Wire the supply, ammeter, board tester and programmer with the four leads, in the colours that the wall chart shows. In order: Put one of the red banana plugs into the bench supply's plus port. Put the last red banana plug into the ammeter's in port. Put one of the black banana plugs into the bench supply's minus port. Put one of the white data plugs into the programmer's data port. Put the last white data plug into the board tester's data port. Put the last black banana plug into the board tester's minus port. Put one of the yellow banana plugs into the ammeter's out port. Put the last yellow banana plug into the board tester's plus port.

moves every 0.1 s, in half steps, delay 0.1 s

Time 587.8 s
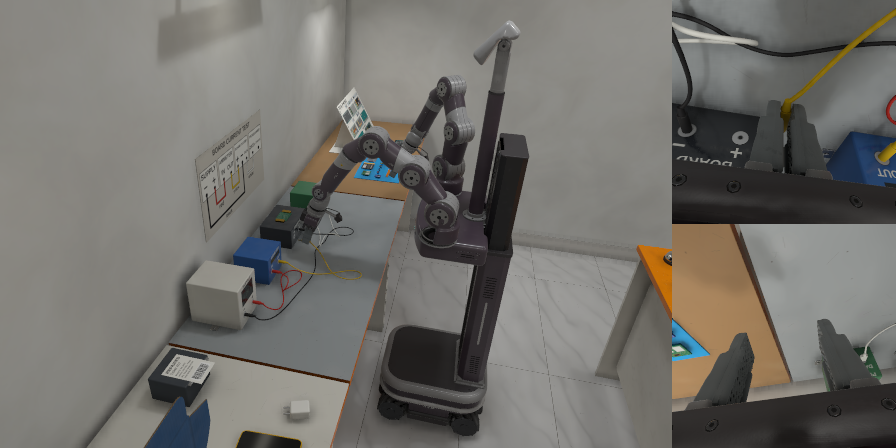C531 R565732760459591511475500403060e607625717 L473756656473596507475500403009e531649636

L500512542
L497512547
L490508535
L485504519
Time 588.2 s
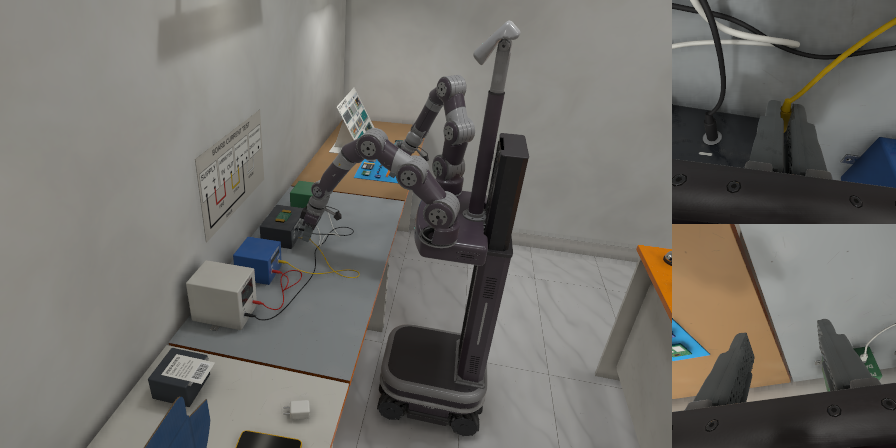C531 R565732761459591511475500403060e607625717 L472759665473596507475500403009e530653641

L487500508
L488498504
L490498500
L490498500
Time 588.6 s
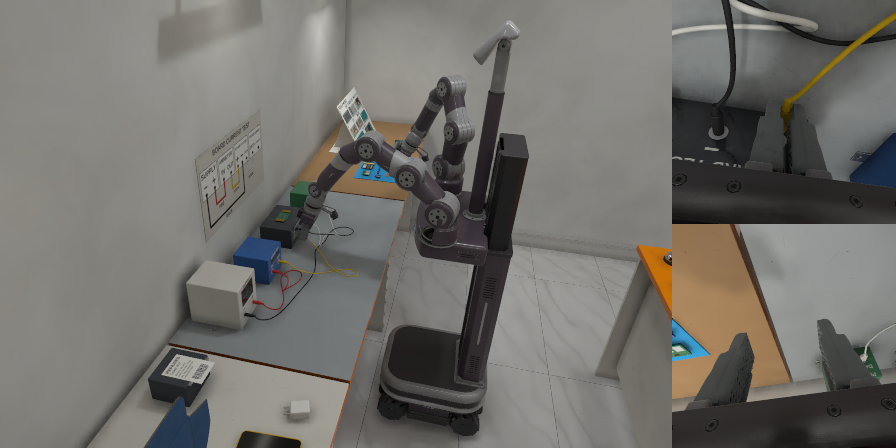C531 R565732760459591511475500403060e607625717 L469759666473596507475500403009e528655642

L490498500
L489498502
L492498501
hold
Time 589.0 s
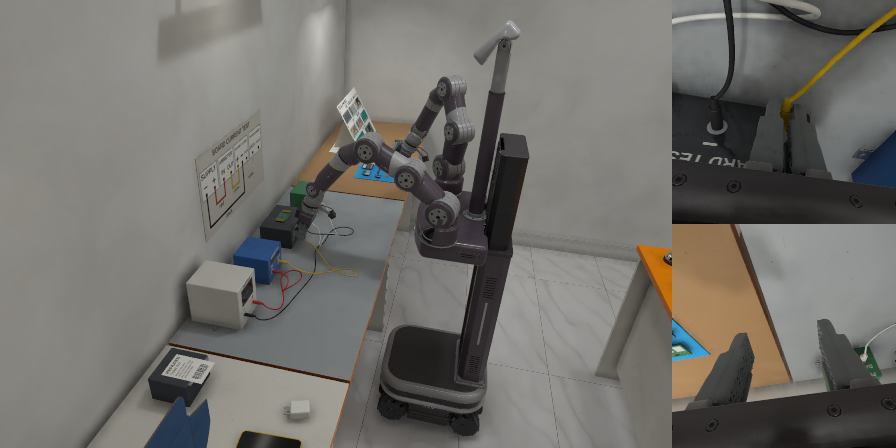C531 R565732760459590511475500403060e607625717 L467759667473596507475500403009e527656642

hold
hold
L492498501
L486498502
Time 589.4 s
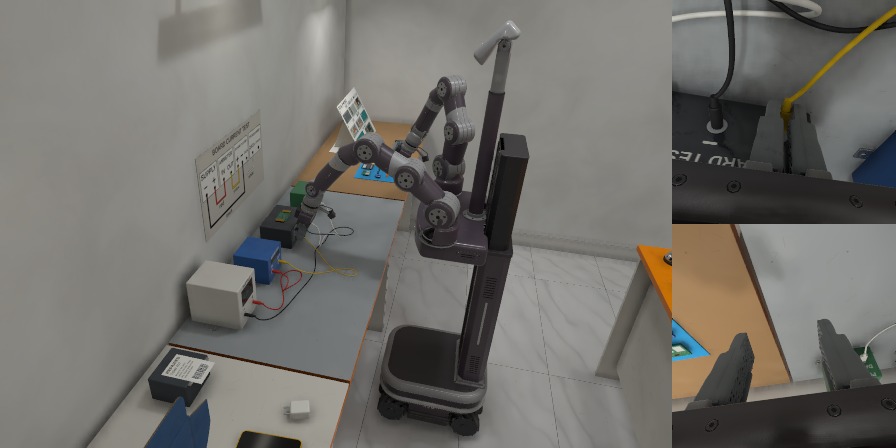C531 R565732760459590511475500403060e607625717 L466759667473596507475500403009e527656642

L483498503
L481498503
L475498504
L472498505
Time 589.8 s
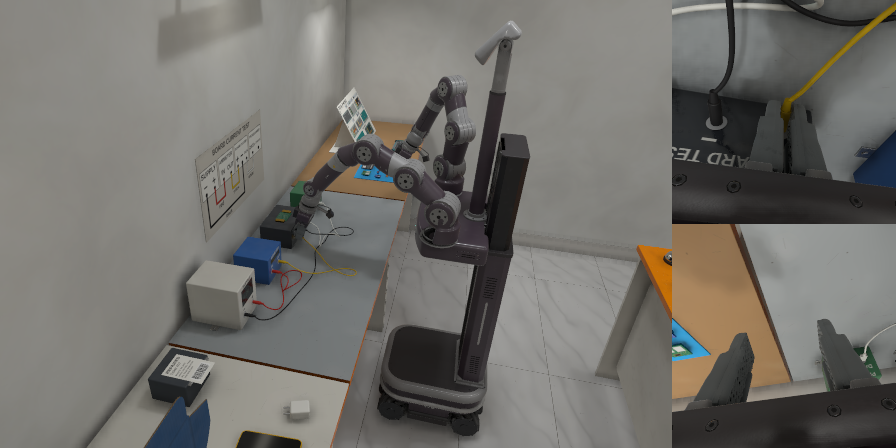C531 R565732760459590511475500403060e607625717 L465759668475597507474500403009e526658642

L475498504
hold
hold
hold
L489498502
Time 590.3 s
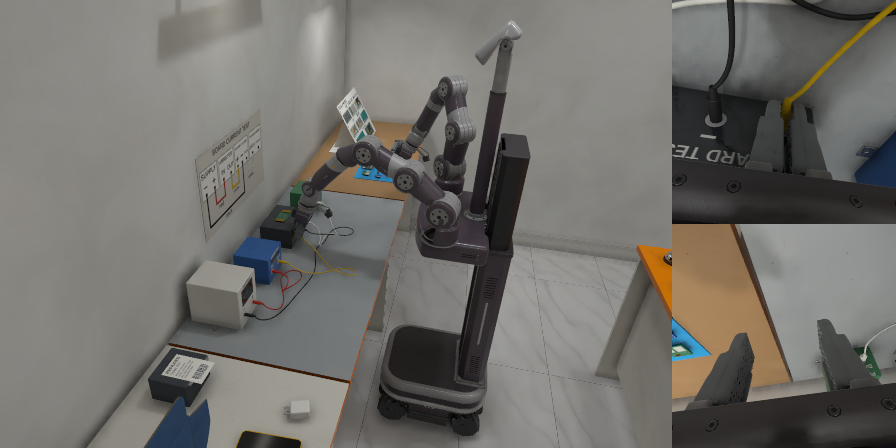C531 R566732760459590511475500403060e607625717 L465759668475597506474500403009e525659642

L497498500
L501498498
L504498498
hold
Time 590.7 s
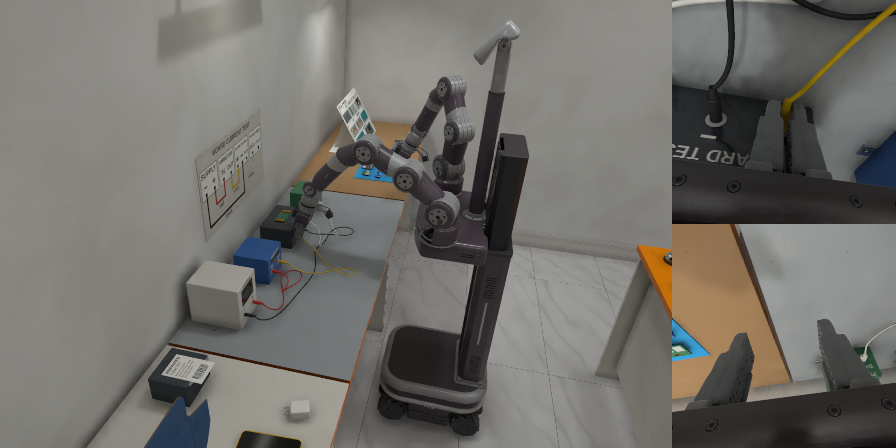C531 R565732761459591511475500403060e607625717 L465759668473596507475500403009e526657642

L504498498
hold
hold
L504496498500500500516
hold
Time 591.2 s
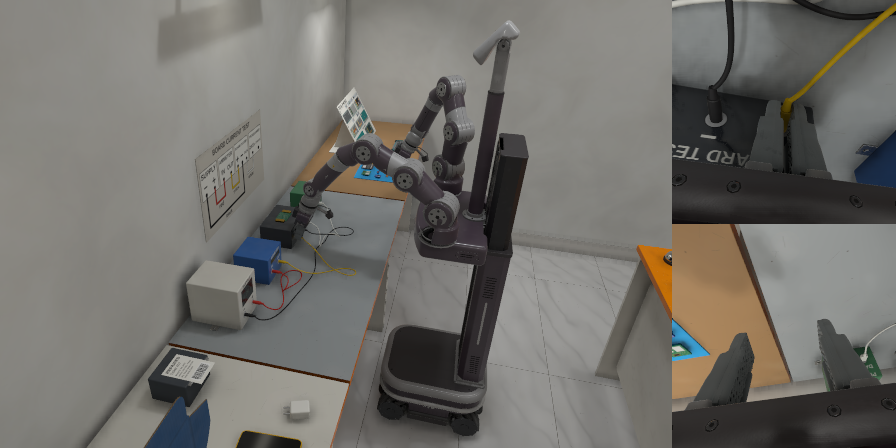C531 R565732761459591511475500403060e607625717 L465759668473596507475500403018e526657642

L504494498
L504492498
L509482497
L518468495500500500504
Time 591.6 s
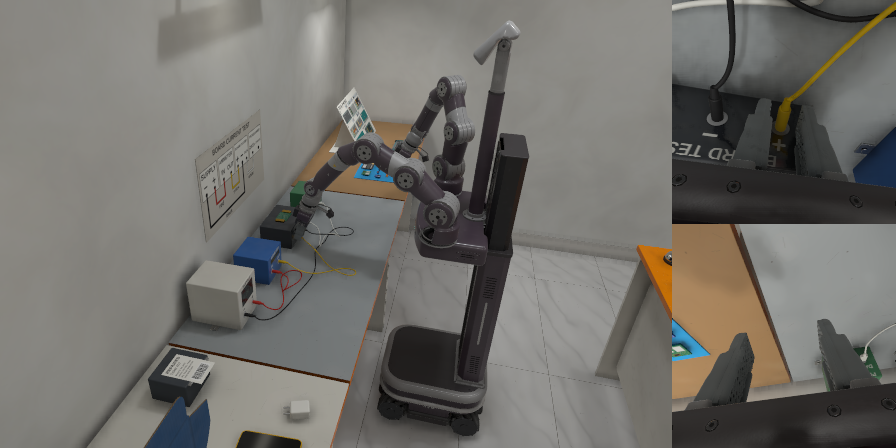C531 R565732760459591511475500403060e607625717 L466757667473596507475500403025e528655642

L533450491500500497500
L549438485499500494510
L564436481497500493500
L574440481497500491511
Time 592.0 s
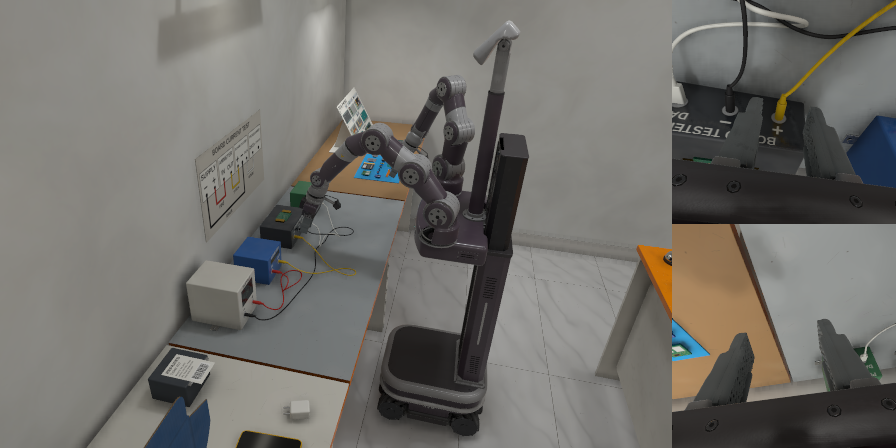C531 R565732760459591511475500403060e607625717 L476745664475597507475500403039e537644639

L577444480496500488500
L571448481496500488506
L563454483498500489500
L554462486498500489504
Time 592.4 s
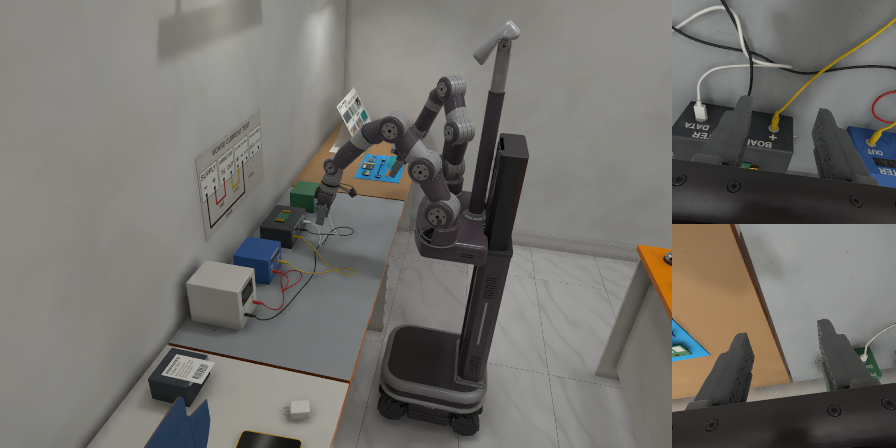C531 R565732761459591511475500403060e607625717 L491734660482598505475500403056e549633634

L541470490
L527480492499500494500
L516490494
hold
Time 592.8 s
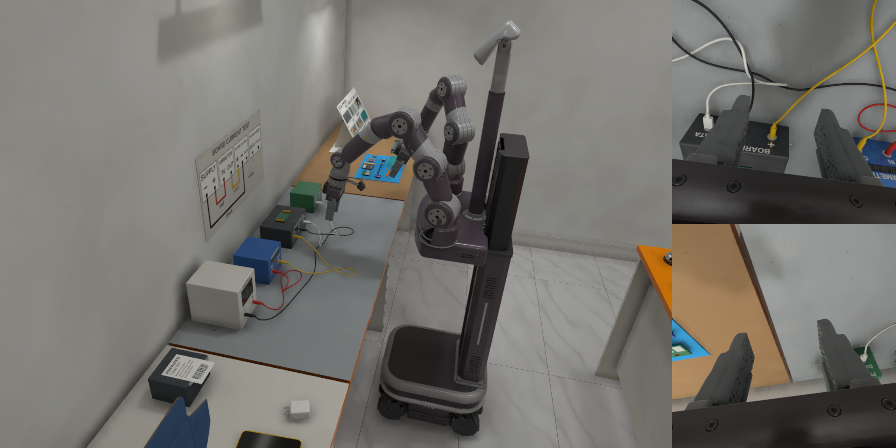C531 R565732760459591511475500403060e607625717 L498729659486599504474500403060e553630632

hold
hold
hold
hold
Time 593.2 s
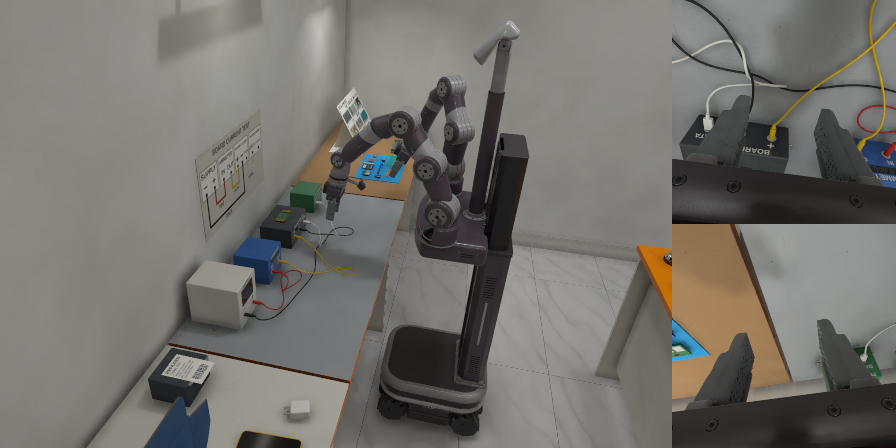C531 R565732760459591511475500403060e607625717 L498729659486599504474500403060e553630632

hold
hold
hold
hold
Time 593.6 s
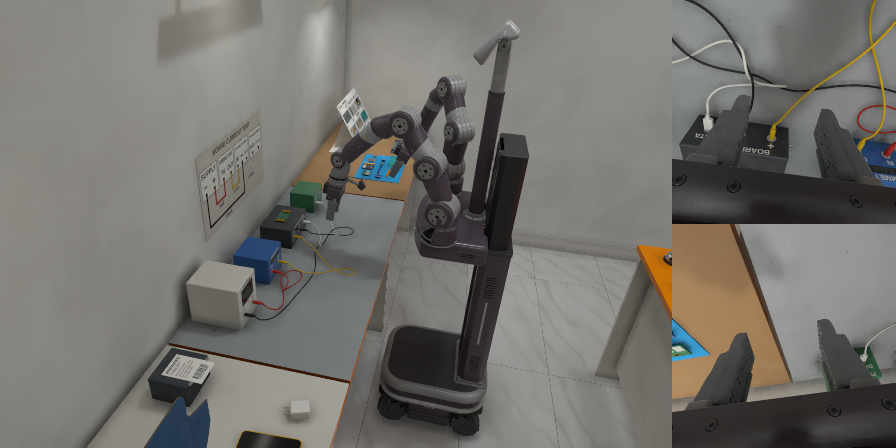C531 R565732760459591511475500403060e607625717 L498729659486599504474500403060e553630632

hold
hold
hold
hold
